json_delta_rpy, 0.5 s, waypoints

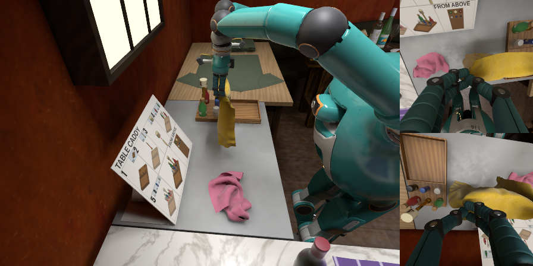R 511 -202 317, 1 7 -100, -15 99 6, 0, tips 0 -5 146, 12 4 147, -12 5 146. L 512 -29 318, 2 -7 -100, -16 -98 7, 0, tips 0 6 144, 12 -3 147, -12 -1 145. Base. Camera 484 718 711, 11 -78 -61, -99 -11 -4

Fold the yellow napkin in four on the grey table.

{"right": {"position": {"x": -0.7, "y": -0.1, "z": 0.2}, "rotation": {"roll": -0.5, "pitch": -12.3, "yaw": -0.2}, "thumb": {"thumb_x": 0.0, "thumb_y": 15.7, "thumb_z": -8.3}, "index": {"index_x": 0.0, "index_y": -11.2, "index_z": -5.3}, "middle": {"middle_x": 0.0, "middle_y": -11.8, "middle_z": -5.6}}, "left": {"position": {"x": -0.6, "y": 3.4, "z": 1.0}, "rotation": {"roll": 4.9, "pitch": -12.3, "yaw": -11.5}, "thumb": {"thumb_x": 0.0, "thumb_y": -12.7, "thumb_z": -6.2}, "index": {"index_x": 0.0, "index_y": 11.2, "index_z": -5.5}, "middle": {"middle_x": 0.0, "middle_y": 9.0, "middle_z": -4.4}}, "base": {"forward": -0.2, "left": 0.2, "turn_left": 0.0}}
